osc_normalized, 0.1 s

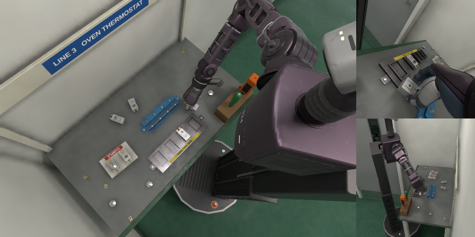R 243 -205 889, 0 1 -100, 32 95 1, 25, tips 13 20 104, 19 57 105, 5 57 105, -8 34 48, -18 34 44. Base. Camera 275 194 1824, 1 -32 -95, -97 -23 6

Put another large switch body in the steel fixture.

[-0.039, 0.082, 0.000, 0.003, -0.001, -0.053, 0.75, 0.000, 0.000, 0.000, 0.000, 0.000, 0.000, 0.000, 0.000, 0.000, 0.000, 0.000, 0.000, 0.000, 0.000, 0.000, 0.000, 0.000, 0.000]
